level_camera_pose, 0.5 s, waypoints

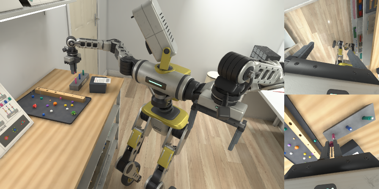R -408 610 1232, 0 100 0, 41 0 91, 13. L 232 367 418, 0 100 0, -81 0 58, 110. Base. Camera 742, 5 52 85, 99 -10 0
R398652558500600500541500591013 L558592354500600500419500558110 B500500500

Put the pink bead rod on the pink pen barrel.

R399654560500600500541500591009
